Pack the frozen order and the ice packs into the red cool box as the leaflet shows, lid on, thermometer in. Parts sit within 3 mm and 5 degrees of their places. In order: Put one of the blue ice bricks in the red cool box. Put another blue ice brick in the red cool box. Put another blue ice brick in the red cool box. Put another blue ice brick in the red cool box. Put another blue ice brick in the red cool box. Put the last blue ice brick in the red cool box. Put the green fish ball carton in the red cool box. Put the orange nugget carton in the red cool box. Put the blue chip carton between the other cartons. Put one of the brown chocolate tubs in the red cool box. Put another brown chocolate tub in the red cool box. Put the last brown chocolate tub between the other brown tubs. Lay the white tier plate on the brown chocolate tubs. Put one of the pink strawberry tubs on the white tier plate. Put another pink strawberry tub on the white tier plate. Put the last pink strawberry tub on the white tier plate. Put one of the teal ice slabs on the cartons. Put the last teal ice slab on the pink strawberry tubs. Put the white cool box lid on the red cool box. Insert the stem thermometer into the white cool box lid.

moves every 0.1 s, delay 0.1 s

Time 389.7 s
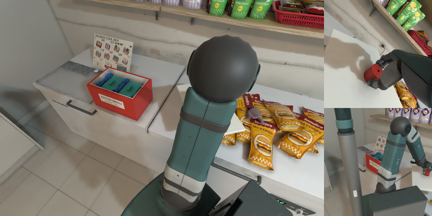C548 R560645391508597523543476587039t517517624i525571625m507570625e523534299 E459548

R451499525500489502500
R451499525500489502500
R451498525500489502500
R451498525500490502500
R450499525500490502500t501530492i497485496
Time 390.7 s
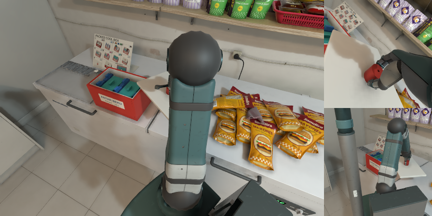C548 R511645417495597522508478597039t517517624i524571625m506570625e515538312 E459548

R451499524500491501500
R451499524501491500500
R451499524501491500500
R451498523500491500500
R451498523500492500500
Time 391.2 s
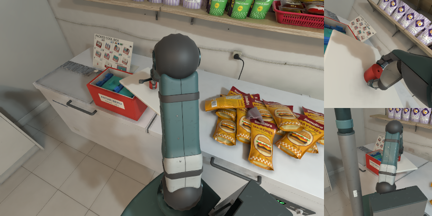C548 R486645430492597521492478597039t517517624i524571625m506569625e508543323 E459548

R451498523501492500500t500530492
R452498524501492500500
R452499524501492499500
R452499523501492499500
R452498523501493499500
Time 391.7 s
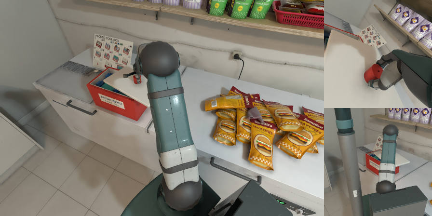C548 R461645442490598519477479595039t515517624i524571625m506570625e498552333 E459548

R453498523501493499500
R453498523501493499500
R455498522501493499500
R458498520502494499500
R468498515502496500500
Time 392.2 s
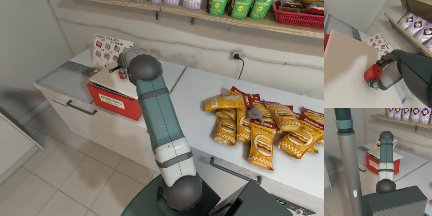C548 R437645454491598519464479591039t515517624i524571625m506570625e488566343 E459548

R479498510501497500500
R490498505
R496498501
hold
hold
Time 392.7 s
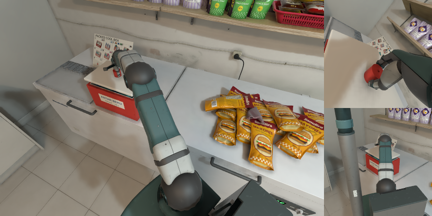C548 R429645458490598519461479589039t515517624i524571625m506570625e483574347 E459548

R501504499
R500509499
R500511499500499499500
R500509499
R500508499
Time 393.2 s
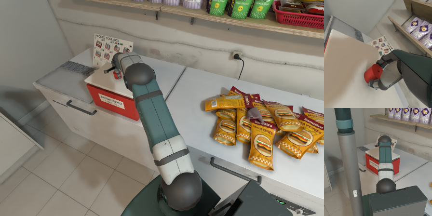C548 R429650458491598519460479589039t515517624i524571625m506570625e483575347 E459548

R500507499
R500507499
R501507499
R501506498
R501505498
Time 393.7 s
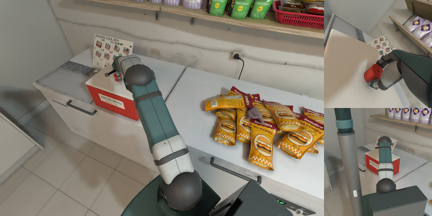C548 R429654458491598520460478589039t515517624i524571625m506570625e482577348 E459548

hold
R501505499499500500500
hold
Rt503529492
hold
hold
R500499500500500500500
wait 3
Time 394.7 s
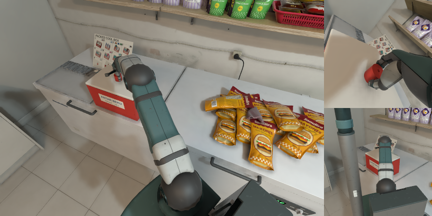C548 R429654458491598519460478589039t515517624i524572625m506570625e482577348 E459548

R500498500
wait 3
R500500500t502521496i499489498m499491497
Rt500506499i500497499m500497499
Rt500499500i500501500m500501500
Rt500497500i500503500m501503500
Rt500496500i499505500m500507500
Rt500488500i499515500m500517500
Rt500491500i500513500m500515500
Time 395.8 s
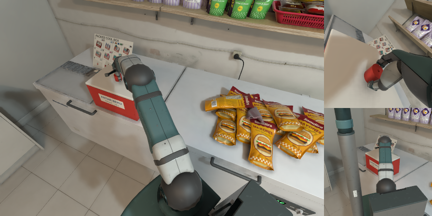C548 R428654458491598520460478589048t515513624i524576626m506576625e482577348 E459548

Rt500495500i500508500m500508500
hold
Rt500501500
R501499500t500501500
R500495499
R500489499
R501479499
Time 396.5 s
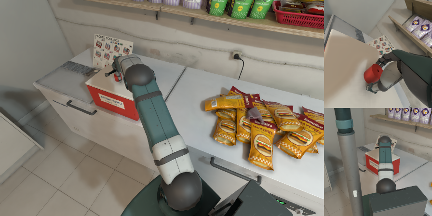C548 R429653458491598520460478589065t515507624i524587626m506587625e483576348 E459548

R503472499
R511475498499502500500
R522484496498503500500
R535491495498505500500
R546496493498507500500
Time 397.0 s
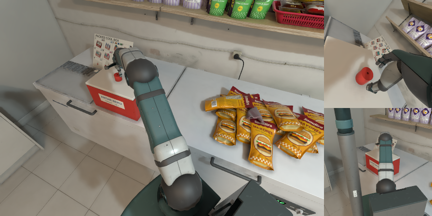C548 R434642457491598519462479590065t515507624i524587626m506587625e486569345 E459548

R552499491498508501500
R553500491498508501500
R553500491498508500500
R554499492498508500500
R555499492497509500500
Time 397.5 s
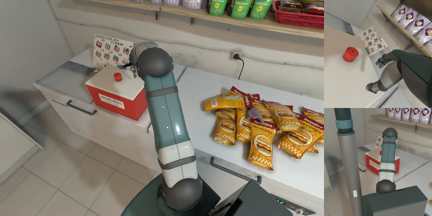C548 R460641452493598517476481595065t515507624i524587626m506587625e497558339 E459548

R555500491497509500500
R555500491498508499500
R555499491498508499500
R555499492498509500500
R555499492498509500500
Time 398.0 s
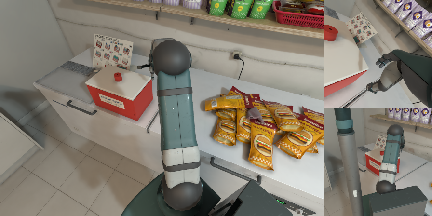C548 R488641447495599515492485598065t515507624i524587626m506587625e507551334 E459548

R555499491498509499500
R555499491498509499500
R555500491498509499500
R555500491497509499500
R555500491497509499500
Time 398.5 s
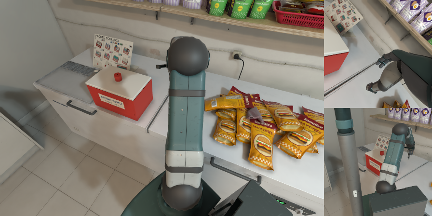C548 R517640442498599512508488599065t515507624i524587626m506587625e516548330 E459548

R555499491498509499500
R556499491498509499500
R556499491498509500500
R555499491498509500500
R555500490498509499500
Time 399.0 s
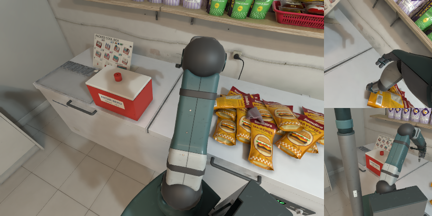C548 R546640437500600508525492597065t515507624i524587626m506587625e525548328 E459548

R556500490498509499500
R556499491498509500500
R555499491498509500500
R555500490499508500500
R555500490499508500500
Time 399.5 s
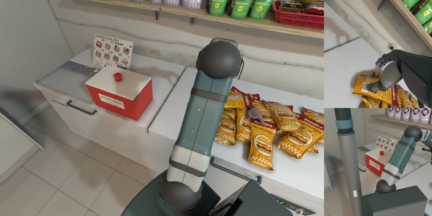C548 R574640432501600504541496591065t515507624i524587626m506587625e534550329 E459548

R556499490498508500500
R556499490498508500500
R554500490499508500500
R552499490499508500500
R548499491499507500500
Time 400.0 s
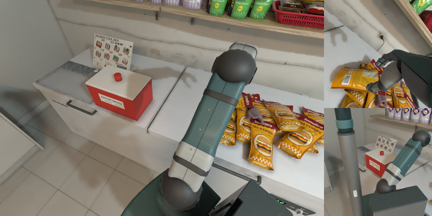C548 R603640427500600501554499584065t515507624i524587626m506587625e546556330 E459548

R537500493499505500500
R524500495500503500500
R512499497
hold
R501500499500500500500
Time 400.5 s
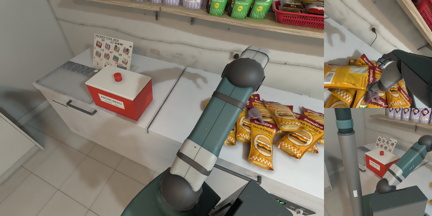C548 R620639424500600500561500579065t515507624i524587626m506587625e553562332 E459548

hold
hold
B506500505
B514500514
B524501524
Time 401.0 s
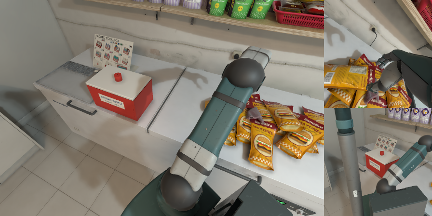C548 R620639424500600500561500579065t515507624i524587626m506587625e553562332 E459548

R497500502 B533501532
R498500501 B542501539
B550502546
B556503554
R498500501 B561503559
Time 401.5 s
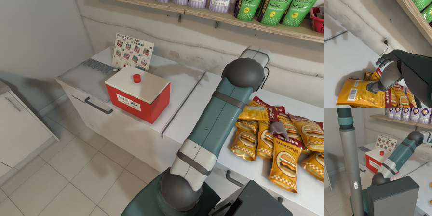C548 R619639424500600500561500579065t515507624i524587626m506587625e553562332 E459548

B565504561
B568504565
B569504566
R499499500 B570504566
B568504565
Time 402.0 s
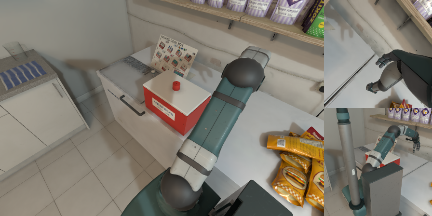C548 R620639424500600500561500579065t515507624i524587626m506587625e553562331 E459548

B565504562
B561504558
B556503552
R500500499 B549502545
B541502538
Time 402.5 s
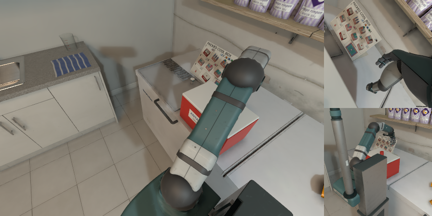C548 R620639424500600500561500579065t515507624i524587626m506587625e553562331 E459548

B532502531
B523501522
R501499499 B514501512
R502499498 B506501504
B507501499
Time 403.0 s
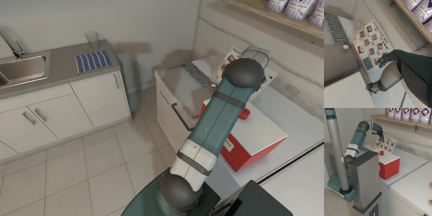C548 R620639424500600500561500579065t515507624i524587626m506587625e554562331 E459548

B514501496
B524501492
B534500486
B543500481
B550499479
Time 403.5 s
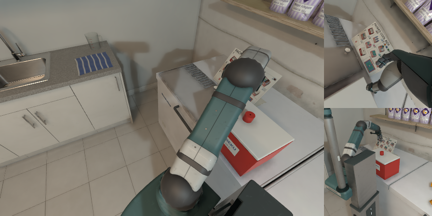C548 R620639424500600500561500579065t515507624i524587626m506587625e553562332 E459548

R500501501 B556499477
B561499475
B566498474
R500500500 B569498472
B570498474
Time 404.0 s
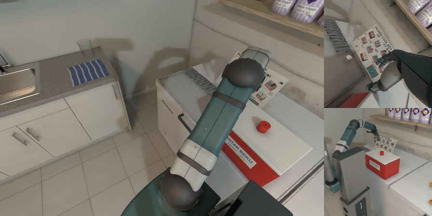C548 R620639424500600500561500579065t515507624i524587626m506587625e553562332 E459548

B569498474
B568498474
B566498476
B561498479
B556498481
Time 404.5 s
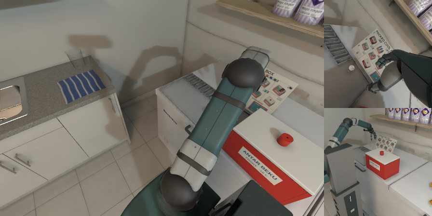C548 R620639424500600500561500579065t515507624i524587626m506587625e554562331 E459548

B550498484
R500499500 B542499487
B533499491
B524499493
R501500498 B515499495
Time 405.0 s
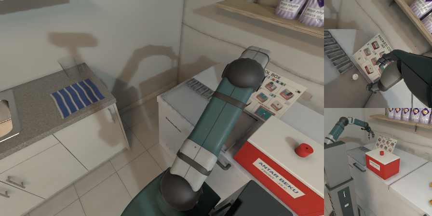C548 R620639424500600500561500579065t515507624i524587626m506587625e554562331 E459548

hold
hold
hold
hold
hold
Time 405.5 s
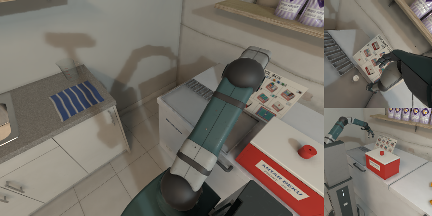C548 R620639424500600500561500579065t515507624i524587626m506587625e553562332 E459548

hold
hold
R501507501t500501500i500501500 B500500500
R502516503t500507500i500498500m500497500
R504528506t500504500i500496500
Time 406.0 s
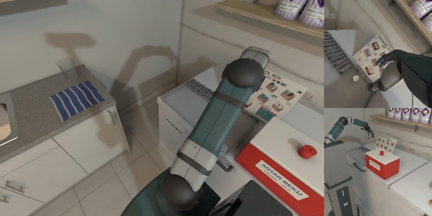C548 R620640424500600500561500579065t515507624i524587626m506587625e554562332 E459548

R506537508t501508500m500496499
R506544508501501500500t500499500i500498500m500499500
R506546509501501500500
R507547509t500497500
R507546509501501500500
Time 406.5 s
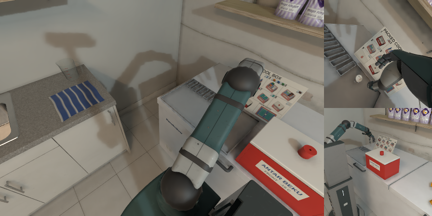C548 R623660428499600500562500579057t515512624i524583626m506584625e558574338 E459548

R506547508
R505547507
R504544506
R503539504
R502530502
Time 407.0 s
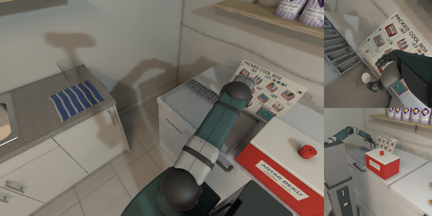C548 R626685432499600501562500578058t515510624i524583626m506584625e563593344 E459548

R501520501
R500509500
hold
hold
hold
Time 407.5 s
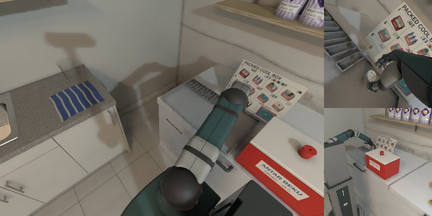C548 R627695433499600501562500578058t515510624i524583626m506584625e565600346 E459548

R500500500
R500504500
R501510500500501501500
R501515500
R500518499
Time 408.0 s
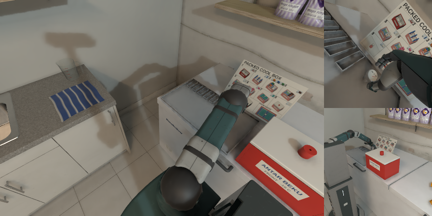C548 R627697433499600501563500578058t515510624i524583626m506584625e565601346 E459548

R500513500
hold
hold
hold
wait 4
Rt500512500i500489500m500488500
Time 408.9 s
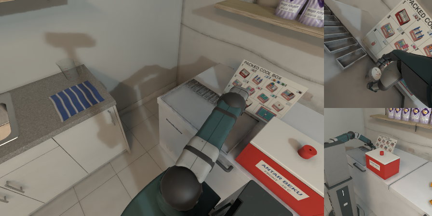C548 R627702433499600501563500578058t515510624i524583626m506584625e565606347 E459548

Ri500488500
Rt500512500i500488500m500488500
Rt500510500
Rt500499500i500494500m500494500
Rt500501499i500497499m500498499
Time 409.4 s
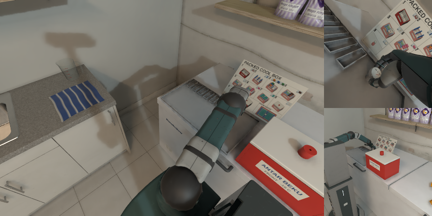C548 R627702433499600501563500578035t515522625i524571626m506571626e565606347 E459548

Rt501508498i499495499m500495498
Rt501516496i499494498m500495497
R500496499t501516497m500494498
R500489500t501517496i499492498m500492498
R500480500
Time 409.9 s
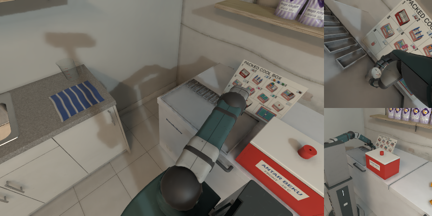C548 R627701432499600501563500578033t515522624i524570625m507570625e565605347 E459548

R500471500
R500461500
R499454499
R497450496
R494450492
